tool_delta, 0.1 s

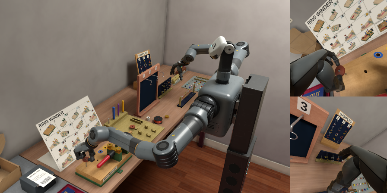R 269 853 1965, -1 100 0, -50 -1 87, 96, tips 17 -11 122, 29 104 124, 6 105 125, -13 40 67. L -270 980 1135, 5 100 -2, 94 -5 -35, 17, tips 17 -23 108, 26 -68 109, 6 -45 64, -14 -43 57. Base. Camera 1069, 2 47 88, 100 -4 0

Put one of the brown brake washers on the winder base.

R500500500500500500499t500500500i500500500m500500500r500500499 L499499505500500500485t501496499i499505498m500500500r500500501 B500500500
